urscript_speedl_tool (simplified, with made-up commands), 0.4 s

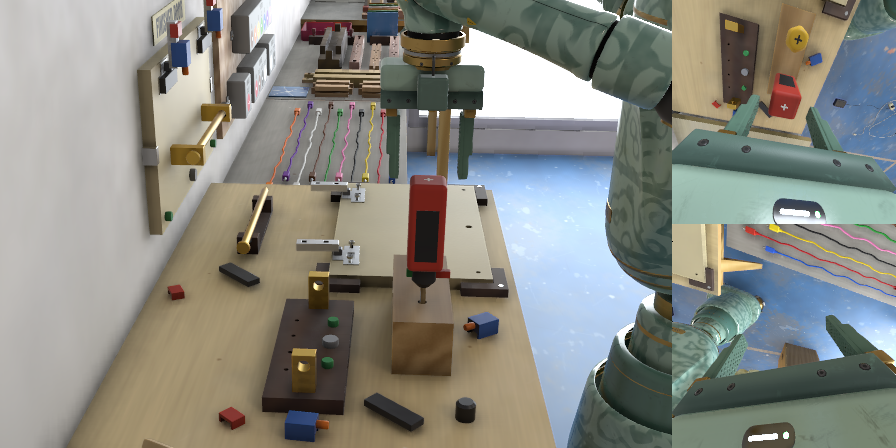R 218 312 1826, 0 100 -1, -44 1 90, 110. L 106 351 1026, 1 100 0, 100 -1 -5, 66. Base. Camera 593, 0 38 92, 100 0 0

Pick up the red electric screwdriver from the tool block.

right: speedl(in_tool([0.000, 0.000, 0.000, 0.00, 0.00, 0.00]), a=5)
right: rq_move(0)
left: speedl(in_tool([-0.001, -0.002, 0.119, 0.00, 0.00, 0.00]), a=5)
left: rq_move(101)
set_base([0.000, 0.000, 0.000])
